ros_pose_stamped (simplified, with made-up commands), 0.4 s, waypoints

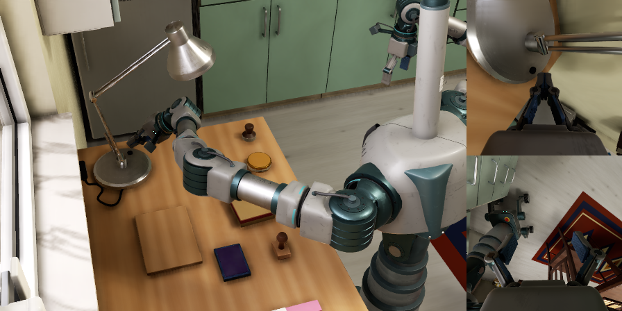R 300 -416 208, 0 0 -100, 0 -100 0, 96. L 794 194 65, 68 36 -64, 57 28 77, 0. Base. Camera -277 971 1148, 49 -57 -66, -75 -66 0
right_pose: {position: {x: 0.3003, y: -0.4155, z: 0.2082}, orientation: {x: -1.000, y: 0.000, z: -0.001, w: 0.002}}
right_gripper: {position: 0.0960}
left_pose: {position: {x: 0.7942, y: 0.1943, z: 0.0647}, orientation: {x: 0.476, y: 0.769, z: 0.368, w: 0.216}}
left_gripper: {position: 0.0000}
base: {forward: 0.0000, left: 0.0000, turn_left: 0.000}

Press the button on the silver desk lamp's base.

right_pose: {position: {x: 0.3001, y: -0.4157, z: 0.2082}, orientation: {x: -1.000, y: 0.000, z: 0.000, w: 0.002}}
left_pose: {position: {x: 0.7986, y: 0.1972, z: 0.0644}, orientation: {x: 0.470, y: 0.773, z: 0.360, w: 0.229}}
base: {forward: 0.0002, left: 0.0000, turn_left: 0.000}
